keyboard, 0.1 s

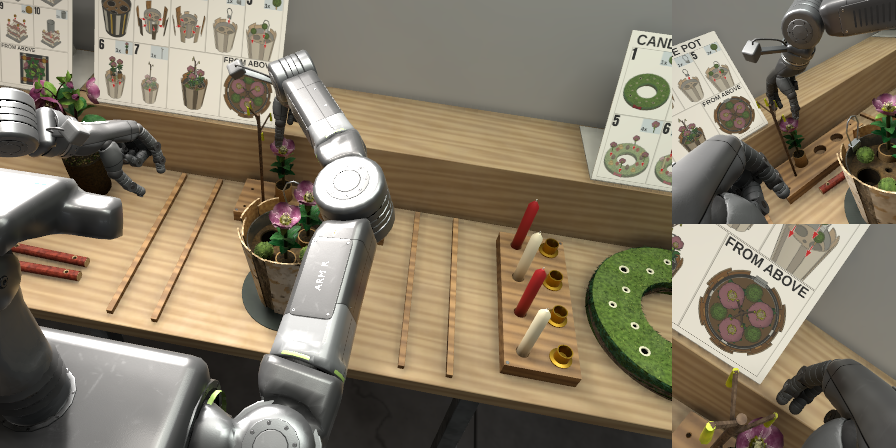R -67 706 923, -13 99 0, 13 1 99, 66, tips 15 6 124, 24 87 125, 6 87 126, -10 40 66, -22 39 59. L -264 620 669, 39 92 -3, -44 16 -88, 22, tips 15 -21 124, 15 -72 125, 6 -43 74, -10 -41 66, -21 -39 59. Base. Camera 1796, 4 73 68, 100 -6 0

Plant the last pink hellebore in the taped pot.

L> x1
